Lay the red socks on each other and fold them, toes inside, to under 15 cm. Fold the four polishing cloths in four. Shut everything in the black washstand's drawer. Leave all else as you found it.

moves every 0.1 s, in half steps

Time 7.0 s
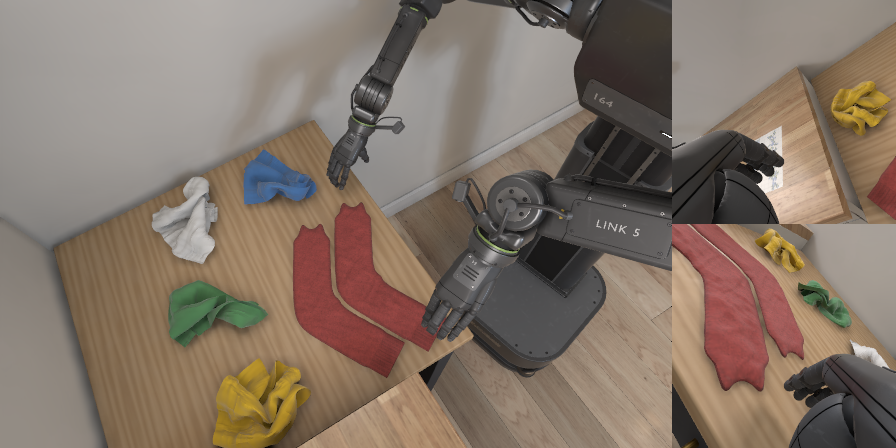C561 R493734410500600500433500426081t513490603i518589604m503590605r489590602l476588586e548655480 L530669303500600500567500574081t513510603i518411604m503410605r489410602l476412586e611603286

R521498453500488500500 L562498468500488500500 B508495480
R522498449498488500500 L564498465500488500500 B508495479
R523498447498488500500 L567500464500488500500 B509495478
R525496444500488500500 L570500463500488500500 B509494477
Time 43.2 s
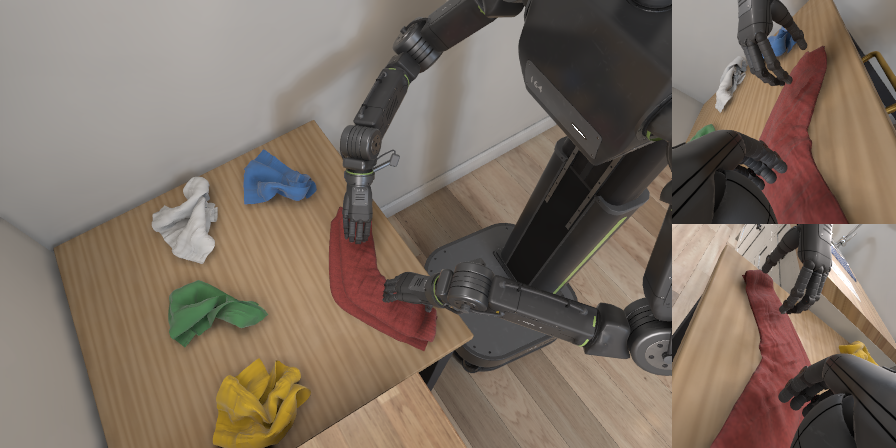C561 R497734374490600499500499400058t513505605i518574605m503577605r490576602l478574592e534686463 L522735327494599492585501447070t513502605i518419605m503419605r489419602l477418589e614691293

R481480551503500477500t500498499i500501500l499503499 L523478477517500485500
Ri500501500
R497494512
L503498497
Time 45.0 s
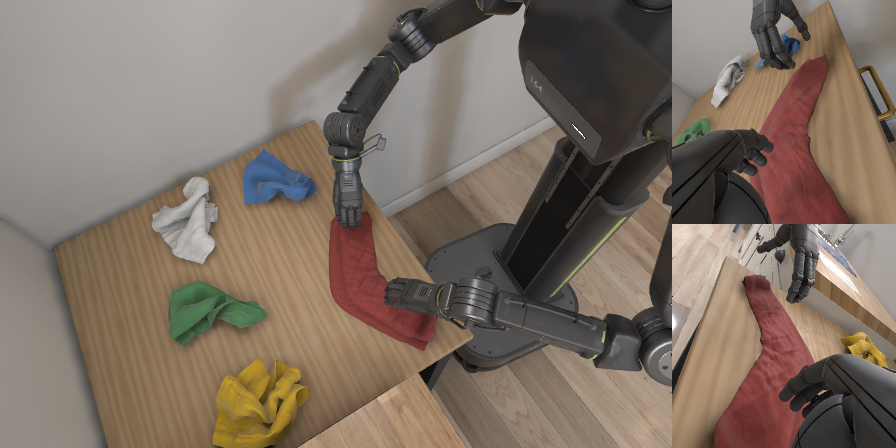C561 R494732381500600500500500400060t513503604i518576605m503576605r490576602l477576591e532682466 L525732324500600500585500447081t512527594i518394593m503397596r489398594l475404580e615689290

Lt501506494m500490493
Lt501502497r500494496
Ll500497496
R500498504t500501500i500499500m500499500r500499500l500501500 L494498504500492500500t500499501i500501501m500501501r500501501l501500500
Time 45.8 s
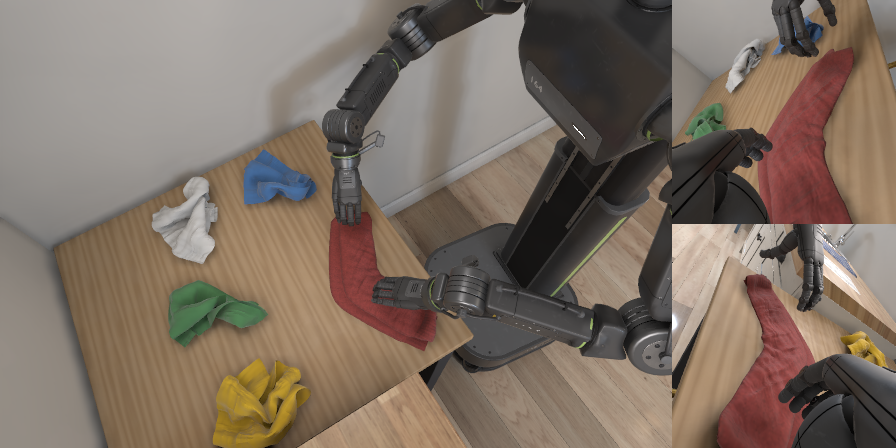C561 R494732383500600500501500400056t513505604i518574605m503574605r490574602l477575591e532682467 L520733327501600500593499463081t513525594i518394593m503394594r489394592l475398574e612692295

R496496524t500501500m500499500 L456502523499454502500t500499501i500504503m500504503r500503503l501503503
R496496524t500503500i500498500r500498500l500499500 L456502523499454502500i500504504r500505504l501504504
R495496522500498500500t500501500m500498500 L455502525499454502500i500504504m500504504
R495496522t500502500m500499500r500498500l500498500 L455502525499454502500t500496503i500505504m500505504r500506504l500503503
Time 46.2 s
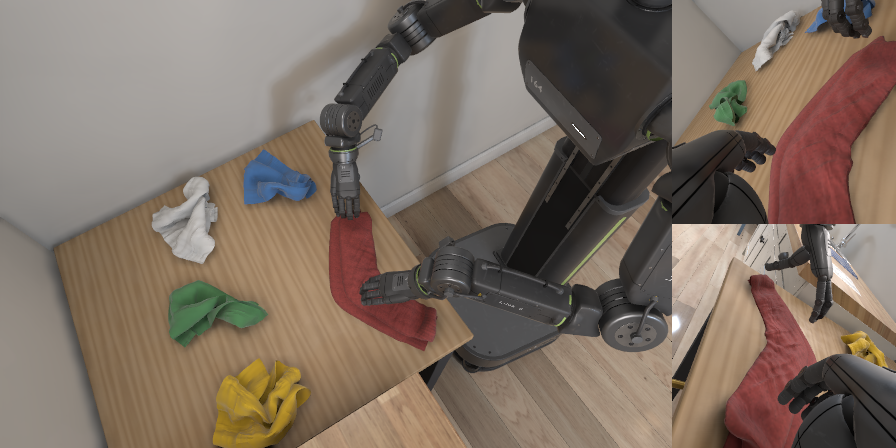C561 R493732387500600500503500400052t513507604i518572605m503573605r490572602l477574591e532680470 L512733330500600500599500487081t513525595i518398597m503398598r489398596l476402578e608697305

R495496522500498500500t500507500i500496500m500498500 L455502525500454500500t500497502i500505503m500505503l500503503
R498496521t499501500i500499500m500498500 L456504523500456500500t500497502i500504502m500504502r500503502l500503503
R500496515500498500500 L459510522500458500500t500497502e456508549
R502498512 L461514521499460502500t500497502i500502501m500502501r500501500e454502533
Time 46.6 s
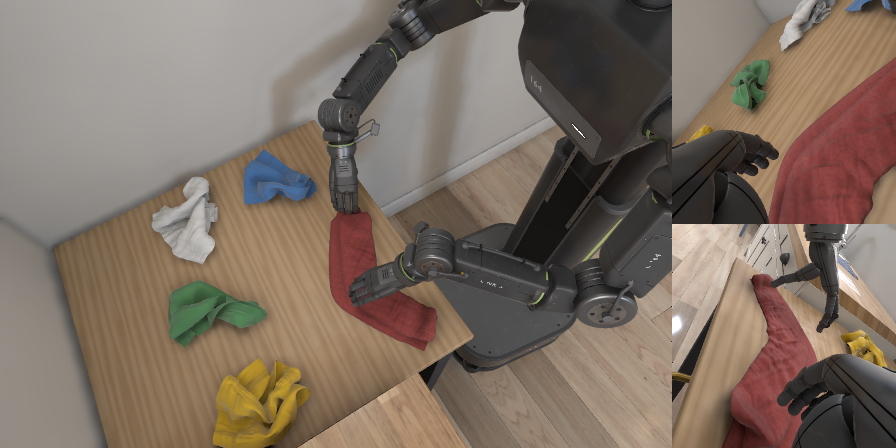C561 R492731390500600500503500400048t513510604i518570605m503571605r490571602l477573591e533679472 L506734334501600500600499509081t513521597i518403600m503402600r489402598l476405580e601700315

R501498509t500498500 L463516522499460502500t500496503i500502501m501500500r500501500e451496523
R501498509 L463518522499460502500t500492503i500506503m500503501l500501501e452494528
R501498509 L464518520499460502500t500501500i500501500m500501501r500501501
R502500510 L463518522499460502500t500500499i500501501r500501501l500501501
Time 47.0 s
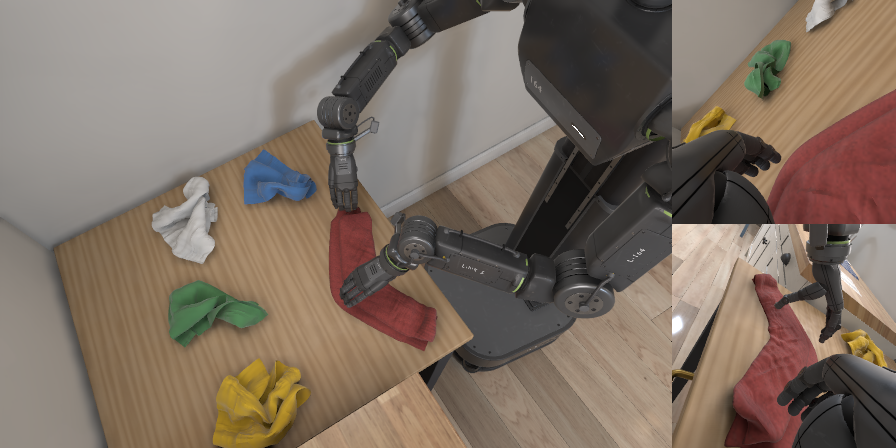C561 R492731391500600500504500400050t512508604i518571605m503571605r490571602l477573591e533678473 L499738337500600500594500533081t513516600i518407601m503404601r490403598l476406581e594700320

R503500508 L465516522500460500500t500496502i500502501m500501501
R502498505 L471514518500468500500t500499500i500499500m501500500
R503498503 Lm500501500
hold
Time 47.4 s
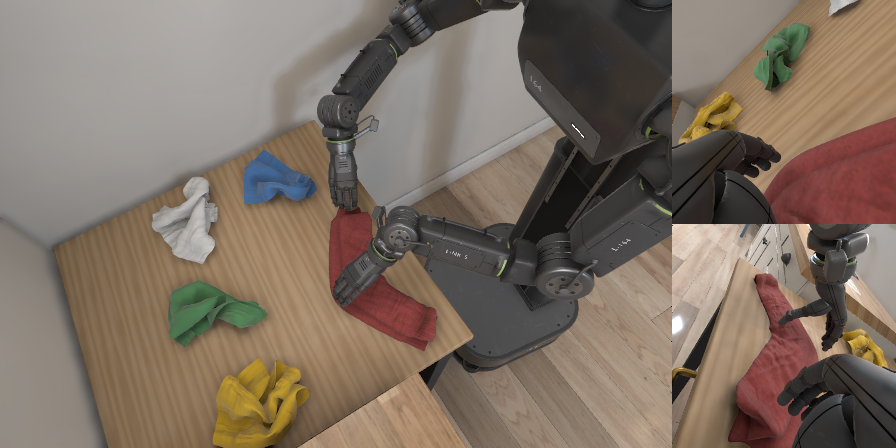C561 R492731393500600500504500400050t512508604i518571605m503571605r490571602l477573591e533678474 L494740340500600500588500548081t513515600i518406601m504405602r490404599l476406582e588699328

L500500500499496502500
R503498499 Lt500501500
Lm500499500
hold
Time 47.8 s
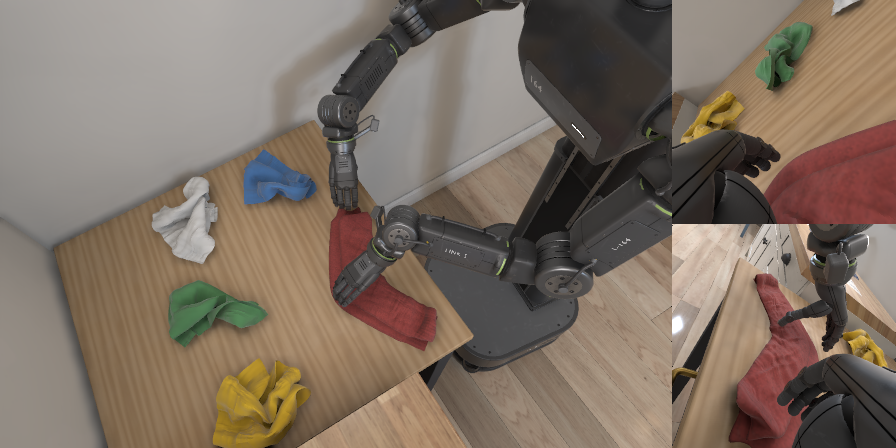C561 R492731393500600500504500400050t512508604i518571605m503571605r490571602l477573591e533678474 L494740340500600500587500549081t513516600i518405601m503404602r490404599l476406582e588699328

L499506502t500498501i500502501r500502501l500502501
L495516507499500502500t500493502i500505502m500501500
L495522507t500499501i500502501m500501500
L498524506i500499500m500502501
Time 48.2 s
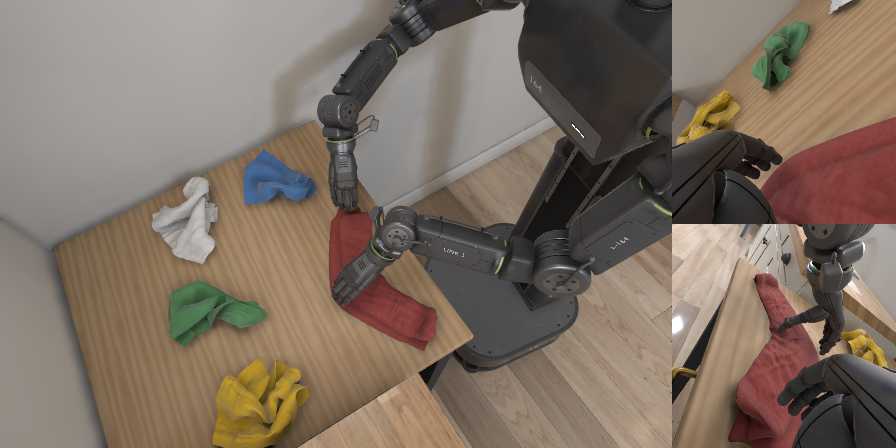C561 R492731393500600500504500400050t512508604i518571605m503571605r490571602l477573591e533678474 L493742341499600499587501549081t513513601i518408603m503405602r490406600l476408583e587699329

L501520503499500502500i500498499m500501501
L502518501
L503512499t500498501i500502501m500499500r500501501l500501501
L501506498t500493502i500504502m500501500
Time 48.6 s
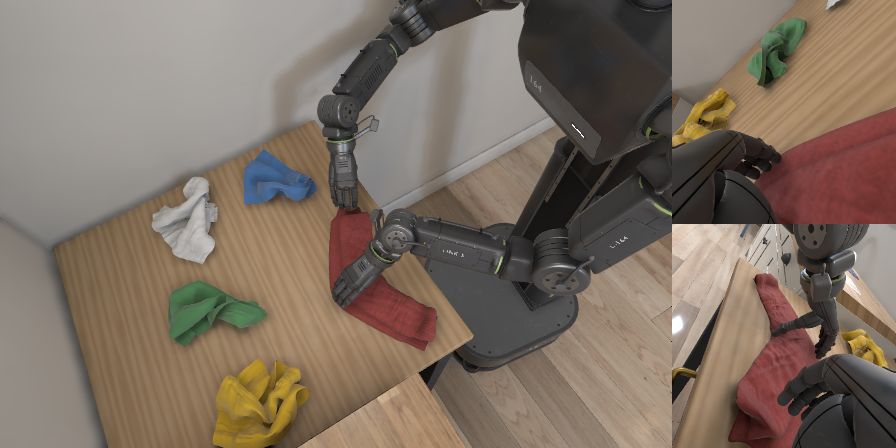C561 R492731393500600500504500400050t512508604i518571605m503571605r490571602l477573591e533678474 L493745341499600499587502549081t512514601i518407602m503405603r490406600l476409583e587699330

L499502497t500497501i500502501m500502501r500502501l500502502
L497500497t500494502i500503501r500506502l500505503
L497500497t500486504i500507502m500503501
L497498497t500498501i500502501m500504502r500502501l500502501
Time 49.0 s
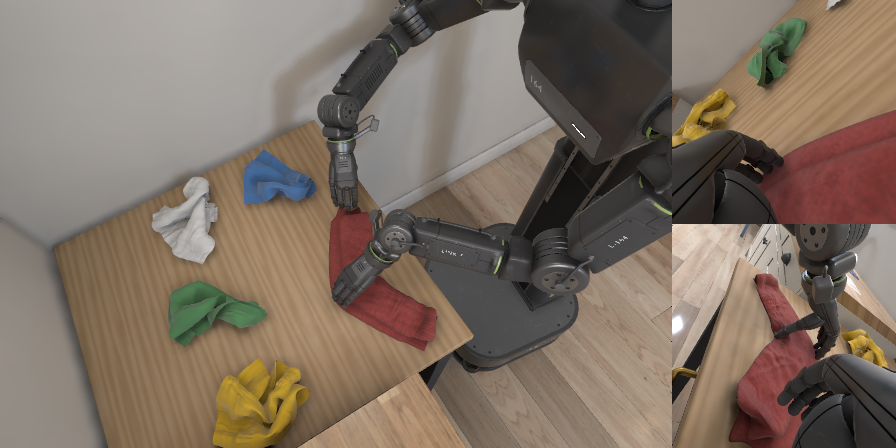C561 R492731393500600500504500400050t512508604i518571605m503571605r490571602l477573591e533678474 L492745341499600499587502549081t512508604i518413604m503408604r490411602l476414586e587699330

L497500497t500498501i500502501m500504502r500501500l500500501
L498500495m500503501
Lt501499501i500502501m500504501r500503500l500501501
L500500496t501497501i500505501m500502500r500506500l500504502
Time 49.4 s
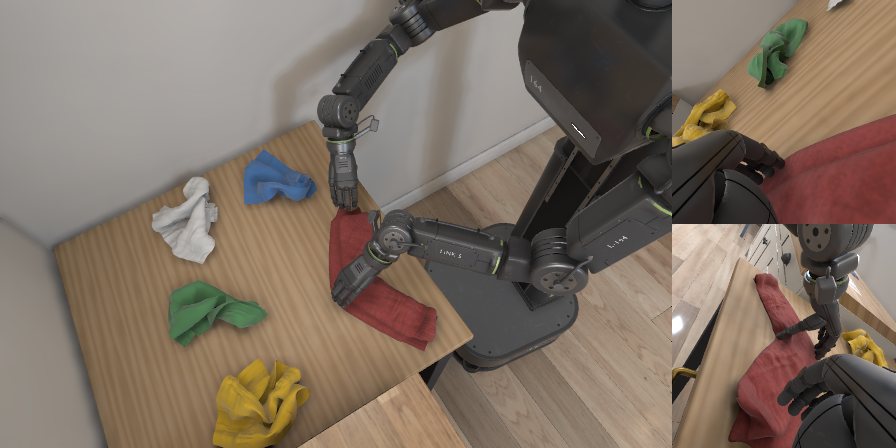C561 R492731393500600500504500400050t512508604i518571605m503571605r490571602l477573591e533678474 L492745340498600499587502549081t512510603i518413605m503412605r490413602l477414587e586698330

L497500497t501486503i500510502m500505501r500507500l500504502
L497500497t500496501i500502500m500504500r500501500l500501501
Lt500486503i500505501m500505501r500504500l500503502
Lt500501499i500496499m500500499r500498500l500499499
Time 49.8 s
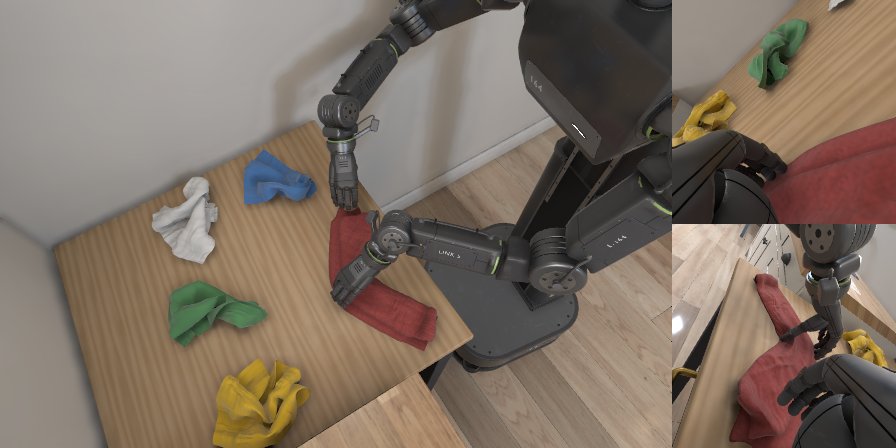C561 R492731393500600500504500400050t512508604i518571605m503571605r490571602l477573591e533678474 L491745340499600499587502549073t512503605i518419606m503417606r490418602l476418589e585698330

hold
L502502496t501503499i500495499
Lt501503499i500498499l501500500
Lm500500501
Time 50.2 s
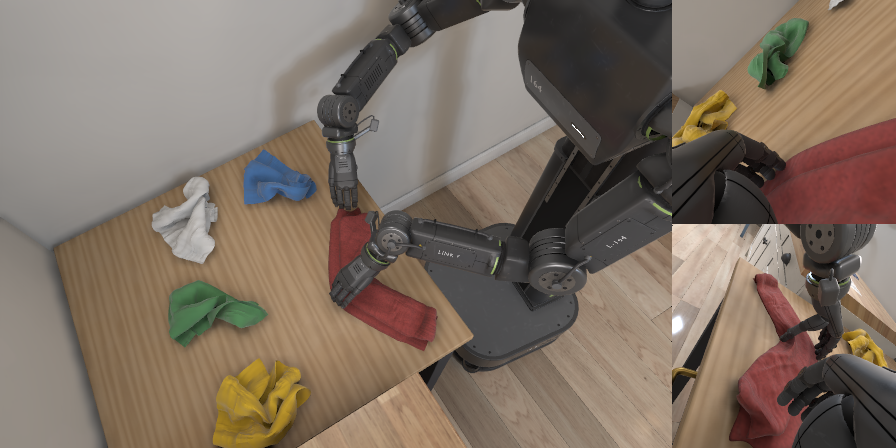C561 R492731393500600500504500400050t512508604i518571605m503571605r490571602l477573591e533678474 L491745340499600499587502549078t513506604i518415605m503415605r490416602l477417588e585698330

Li500501500l500501501
Lt500501500
Ll499499500
L503496499
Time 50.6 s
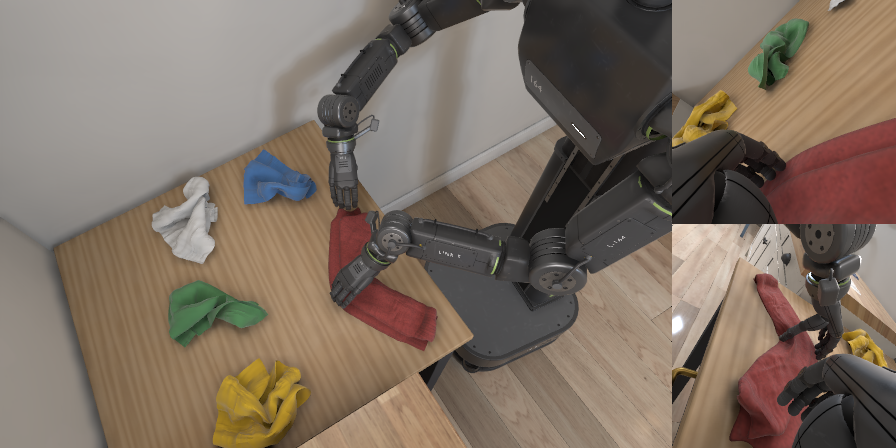C561 R492731393500600500504500400050t512508604i518571605m503571605r490571602l477573591e533678474 L491745340498600499587502549079t513507604i518416605m503415605r490416602l476417588e585698330

L503486499501500498500t500499501m500501500
L501476498
L501468498501500498500
L508458490501506498500t500499500
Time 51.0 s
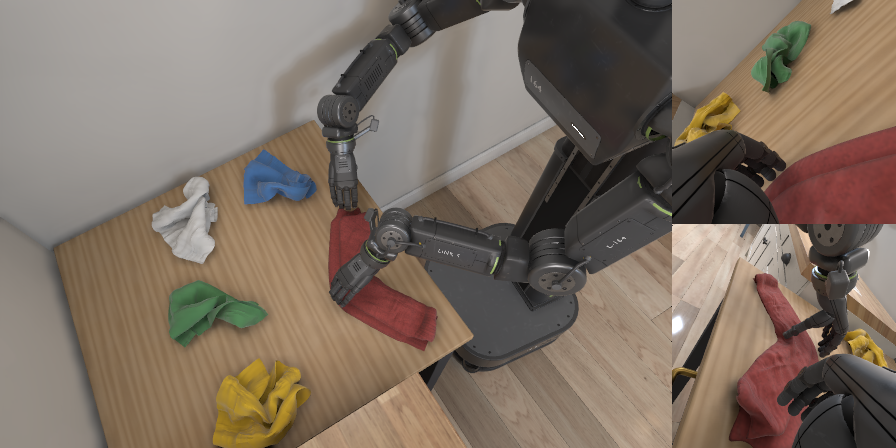C561 R492731393500600500504500400050t512508604i518571605m503571605r490571602l477573591e533678474 L491741340499600499587501549077t513506605i518416605m503416605r490416602l476416588e585698329

L521442474501514498500
L534428460500524500500
L541420452500528500500e532498422
L545416449500530500500e528486401
